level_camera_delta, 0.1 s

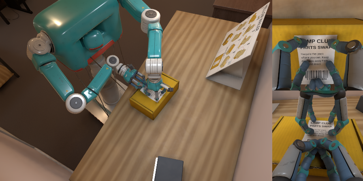R -49 837 572, 78 35 -51, -59 67 -45, 0, tips 0 -6 122, 6 0 123, 0 6 122, -6 0 122. L 4 842 524, 0 100 -1, 10 -1 -99, 54, tips 0 34 123, 34 0 123, 0 -33 123, -33 0 123. Base. Camera 939, -10 83 54, 99 12 0

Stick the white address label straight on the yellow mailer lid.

R500498500500500499500t500517489i477499482m500479485r520499486 L500507500500500500501t500500500i500500500m500499500r499500500 B500500500
